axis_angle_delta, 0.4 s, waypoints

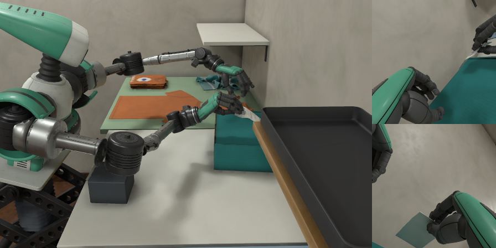R 698 84 998, 96 -3 -26, 26 -1 96, 0, tips 16 41 123, 21 51 125, 4 51 125, -12 44 120, -27 49 109. L 713 253 993, 35 -25 -90, -77 48 -43, 22, tips 15 -26 125, 21 -64 125, 4 -62 125, -12 -61 122, -28 -91 109. Base. Camera 574 -1029 1418, -5 92 -40, 100 5 0

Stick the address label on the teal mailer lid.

right position: 0.7 5.7 -1.5; rotation: 0.05 0.20 0.98 0.2; thumb: 0.3 1.7 -0.7; index: -0.2 -1.1 -0.4; middle: 0.0 -0.6 -0.3; ring: 0.0 0.1 0.0; little: 0.0 0.0 0.0
left position: 3.7 -0.3 -1.2; rotation: -0.11 -0.38 -0.92 8.9; gripper: 0.9; thumb: 0.0 -0.7 0.0; index: 0.0 0.7 0.0; middle: 0.0 0.5 0.0; ring: 0.0 0.4 0.0; little: 0.0 0.0 0.0
base: 0.0 0.0 0.0
